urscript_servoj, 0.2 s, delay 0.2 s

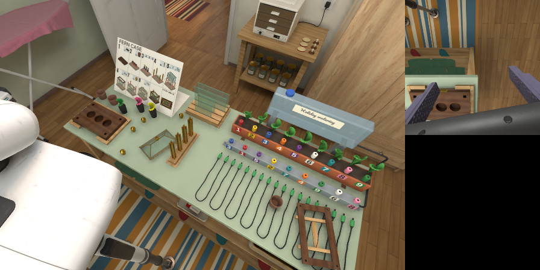R joints -117 109 83 88 -109 -97 26, 426 504 230, 0 0 -100, 0 100 0, 110. Torso joints 614. Base. Camera 118 -395 916, 54 15 -83, 29 -96 1
servoj([-2.0336, 1.9061, 1.4494, 1.5414, -1.9052, -1.6943, 0.4506])
rq_move(0)
set_torso([0.614])
set_base([0.000, 0.000, 0.0000])

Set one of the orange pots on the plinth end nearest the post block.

servoj([-1.9618, 1.8690, 1.4491, 1.5792, -1.8729, -1.6837, 0.5199])
rq_move(93)
set_base([0.000, 0.000, 0.0001])
